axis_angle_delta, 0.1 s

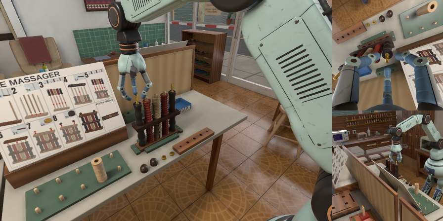R 551 83 1086, -1 0 -100, 79 61 -1, 40, tips 0 -28 147, 24 14 146, -25 14 146. Base. Camera 31 322 1360, 69 -50 -53, -59 -80 -2

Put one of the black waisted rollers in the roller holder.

position: 0.0 0.0 -1.7; rotation: 0.03 -0.04 1.00 0.2; gripper: 4.1; thumb: 0.0 0.0 0.0; index: 0.0 0.0 0.0; middle: 0.0 0.0 0.0
base: 0.0 0.0 0.0
